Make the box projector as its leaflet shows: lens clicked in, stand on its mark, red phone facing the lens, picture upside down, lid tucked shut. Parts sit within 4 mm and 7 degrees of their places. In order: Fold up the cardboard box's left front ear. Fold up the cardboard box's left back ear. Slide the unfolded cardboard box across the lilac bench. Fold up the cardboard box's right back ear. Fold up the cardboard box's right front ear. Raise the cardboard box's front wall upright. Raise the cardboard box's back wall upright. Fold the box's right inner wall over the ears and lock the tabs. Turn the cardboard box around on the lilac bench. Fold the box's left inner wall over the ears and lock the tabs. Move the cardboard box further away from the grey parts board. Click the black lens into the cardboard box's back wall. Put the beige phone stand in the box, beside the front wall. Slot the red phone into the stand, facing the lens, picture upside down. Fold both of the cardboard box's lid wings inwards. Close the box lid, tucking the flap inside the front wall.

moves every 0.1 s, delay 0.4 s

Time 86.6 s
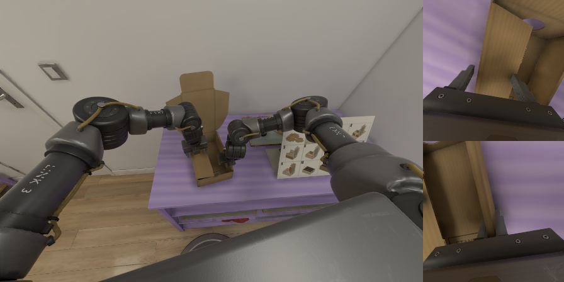C549 R522665354491594533597500526009e583576344 L484654358499598518596496527081e439560315 E485550

L494508500503500503460
L489514499506499506460
L487519498508499506460
L487521498508500505466
L488520499507500503500e495508499
L493517500505500502500
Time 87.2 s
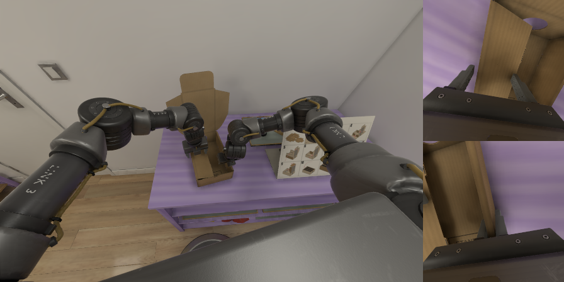C549 R522665354491594533597500526009e583576344 L483655357497598521596498527073e439561315 E485550

L496514502503500502500
L498511502
hold
L497506502
hold
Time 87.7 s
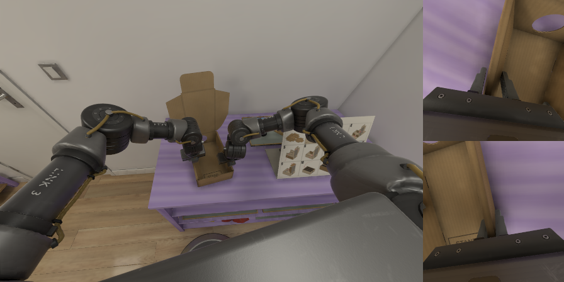C549 R522665354491594533597500526009e583576344 L479663356491594532596500528032e438565315 E485550

R499514500
L497504502
L495503501499500501467
L491503500
L490502500
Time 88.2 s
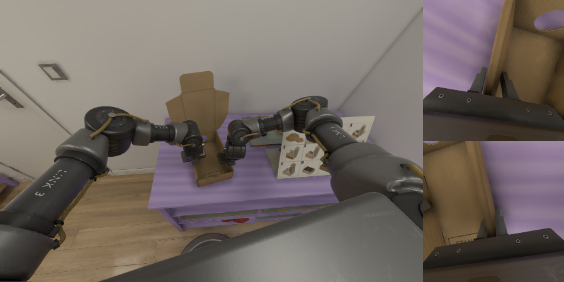C549 R522665354491594533596500526009e583576344 L479665356491594533596499528033e438566315 E485550

L489500500
hold
L498502503
hold
hold
L500503504499500500506
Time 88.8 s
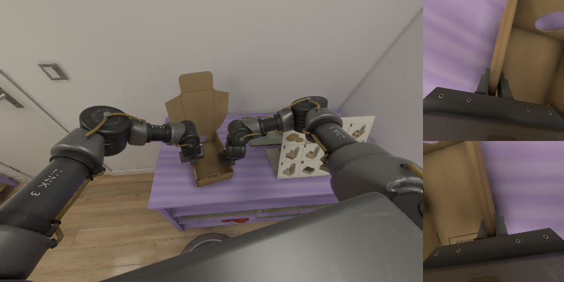C549 R521665354491594533596500527009e583576344 L477664355491594533596499528009e436565315 E485550

L500505504
L500507504
L500510504
L500512504
L500514504
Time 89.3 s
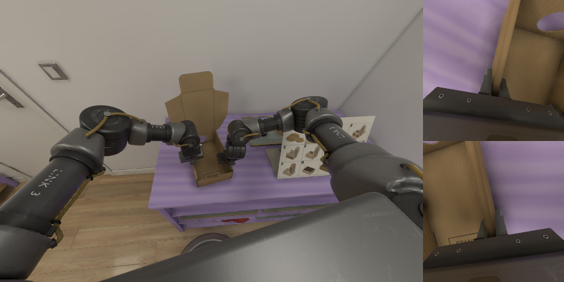C549 R521666354490594533596500527009e583576344 L477664355491594533596500527009e436565315 E485550

L500516504
L500517504
L499516503
hold
hold
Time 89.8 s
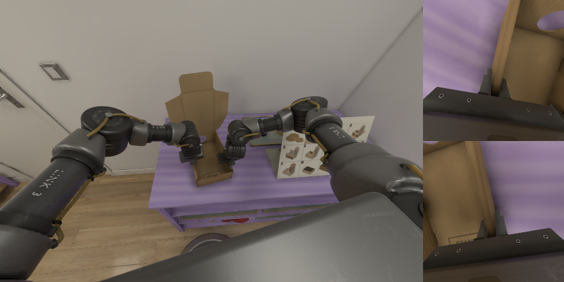C549 R521666354490594533596500527009e583576344 L477665356490594533596500527010e436566315 E485550

R502508501 L500509503500499500490
R502501501 L500502503
R502495501 L500496503
R500489501 L498489503
R493485500 L491485502
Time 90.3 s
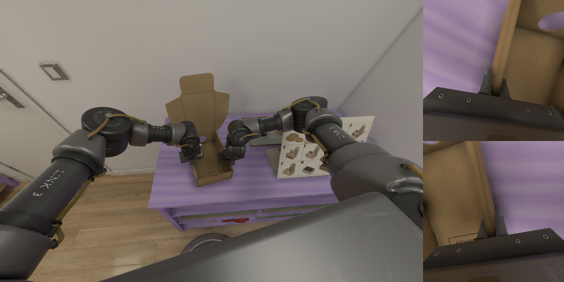C549 R521665354490594533596500527009e583576344 L477665356491594533596500527009e436566315 E485550

R484486500 L482487502
R470492503 L468492505
R457496507 L455497509
R449499508e449499503 L447500510
R447500507e448498501 L445500509
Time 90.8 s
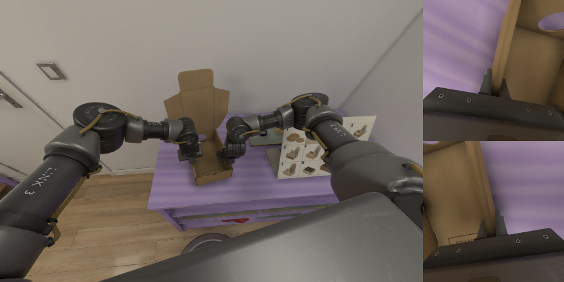C550 R517660354491594533597500526009e580573344 L472660355491594532596500527009e432562314 E485550

R456500505 L454499506
R468499503 L467499505
R485499502 L483499504
R496500501
hold
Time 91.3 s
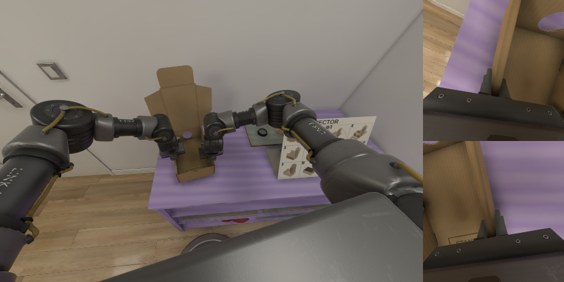C550 R496660357491594532597500526009e558572345 L451660359492594532596499527009e414559311 E485550

hold
R500500499 L498500500
B500500502
B500500507
B499500514
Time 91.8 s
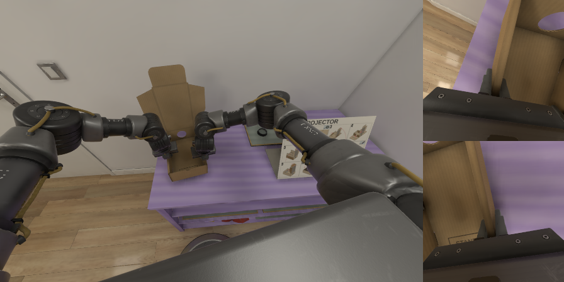C550 R491660357491594532597500526009e553572344 L446659359491594532596500527009e410559310 E485550

B499500522
L498500500 B499500530
R499500499 B498500537
R499500499 B498500544
L498500500 B498500551
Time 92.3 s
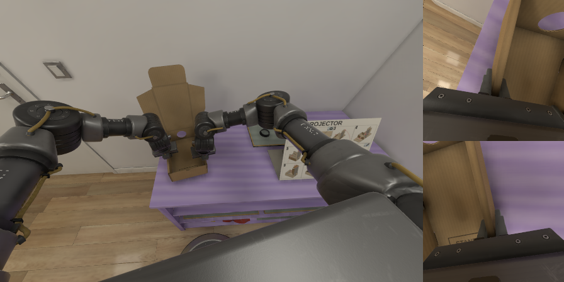C550 R491660357491594532597501526009e553572344 L446659359491594532596500527009e409559309 E485550

B498500557
L498500500 B497500561
B497500567
B497500571
R500499499 B497500574
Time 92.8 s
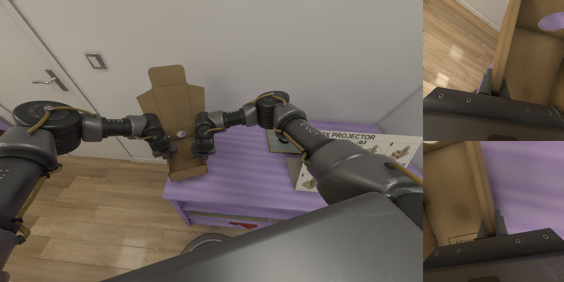C550 R490660357491594532597500526009e556573343 L446659359491594532596500527009e412559312 E485550

L499500500 B496500578
B496500581
B496500583
B496500584
L499500500 B496500584
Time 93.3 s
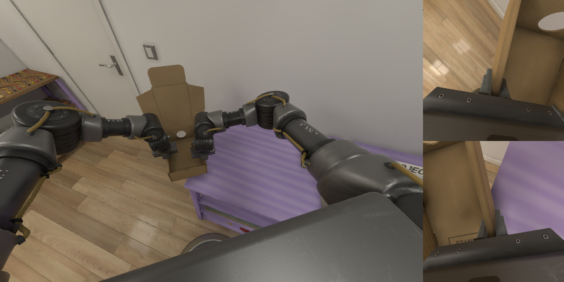C550 R490660357491594532597500526009e552573344 L446659359491594532596500527009e409559309 E485550

B497500585
B497500583
B496500581
B496500579
B497500576
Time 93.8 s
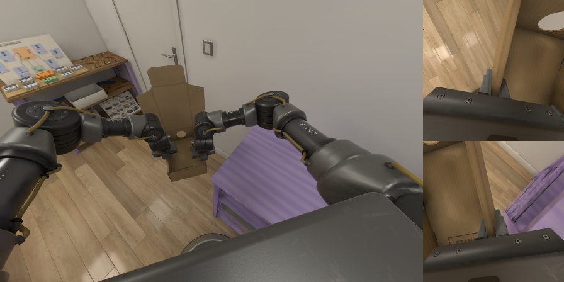C550 R490660357491594532597500526009e552573344 L446659359491594532596500527009e409559309 E485550

B497500570
B497500566
B497500562
B497500557
R502499499 L500499500 B497500550
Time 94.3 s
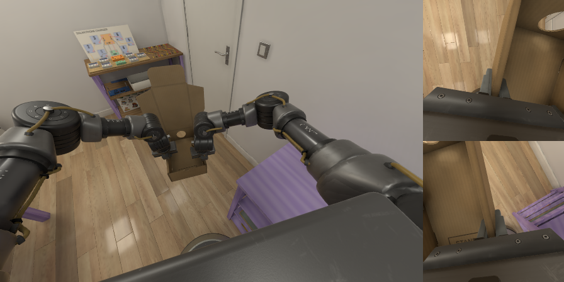C550 R490660357491594532597500526009e553573344 L446659359491594532596499527009e409559310 E485550

B498500544
L501500501 B498500537
B499500530
R502500500 B499500522
B499500515
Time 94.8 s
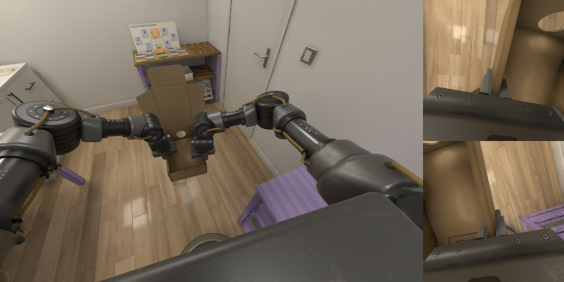C550 R491660357491594532597500526009e553573345 L446659359491594532596500527009e410559310 E485550

R503500500 L501500501 B499500507
B496500502
B486500499
R501499498 B472500500
B459500501
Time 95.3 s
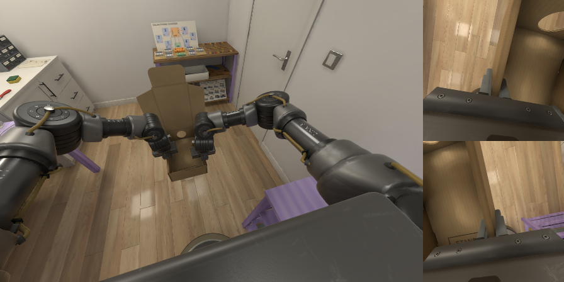C550 R491660358491594532597500526009e553573344 L446660359491594532596500527009e410559310 E485550

B450500502
B442500502
B437500502
B437500501
B441500501
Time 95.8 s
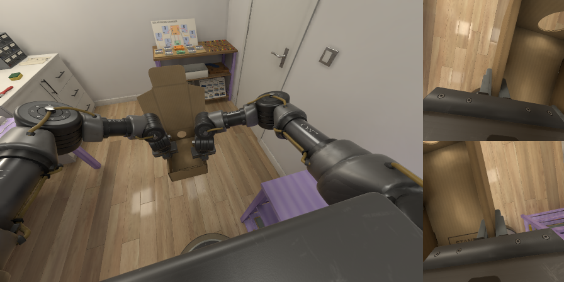C550 R491660357491594532597500526009e553573343 L446660359491594532596500527009e410559309 E485550

B445500501
B453500500
B464500500
B475500500
hold
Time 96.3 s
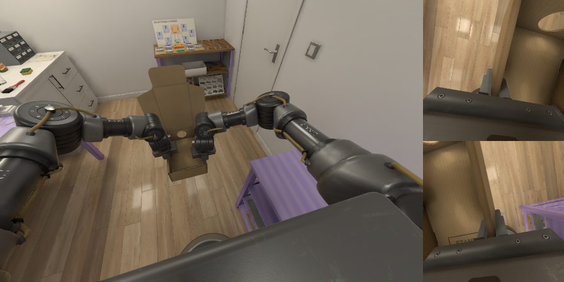C550 R491660358491594532597500526009e553573345 L446659359491594532596500527009e410559310 E485550

B498500495
B501500486
B500500474
R503498499 L502498500 B500500464
R504498498 B500500455
